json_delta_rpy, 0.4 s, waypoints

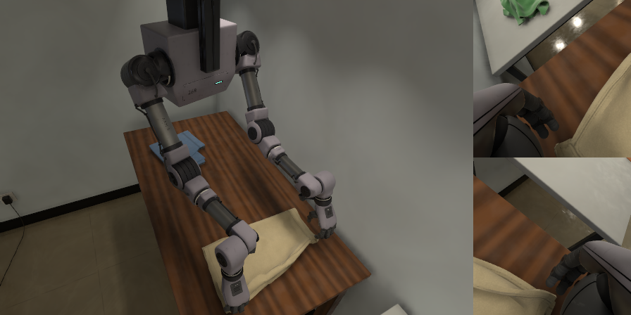R 556 -268 94, -40 11 -91, 88 -24 -42, 55, tips 15 12 124, 24 82 125, 5 82 126, -14 82 122, -35 82 110. L 584 145 94, -28 9 -96, -92 27 29, 52, tips 15 -13 124, 23 -80 125, 5 -80 125, -14 -81 122, -35 -80 109. Base. Camera 840 -573 1015, -55 54 -64, 68 73 4

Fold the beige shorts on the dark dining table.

{"right": {"position": {"x": -18.6, "y": 13.4, "z": 7.4}, "rotation": {"roll": -0.1, "pitch": -2.4, "yaw": 8.3}, "grip": 0.89, "thumb": {"thumb_x": 0.0, "thumb_y": -17.0, "thumb_z": 0.1}, "index": {"index_x": 1.6, "index_y": 17.4, "index_z": 0.1}, "middle": {"middle_x": 0.0, "middle_y": 17.2, "middle_z": 0.1}, "ring": {"ring_x": -1.6, "ring_y": 17.3, "ring_z": 0.1}, "little": {"little_x": -3.0, "little_y": 14.6, "little_z": -3.3}}, "left": {"position": {"x": -0.2, "y": 0.2, "z": -0.2}, "rotation": {"roll": -0.1, "pitch": -0.1, "yaw": 0.0}, "thumb": {"thumb_x": 0.1, "thumb_y": 0.1, "thumb_z": 0.0}, "index": {"index_x": 0.3, "index_y": 0.0, "index_z": 0.0}, "ring": {"ring_x": -0.3, "ring_y": 0.5, "ring_z": 0.0}, "little": {"little_x": -0.5, "little_y": 0.0, "little_z": 0.0}}}
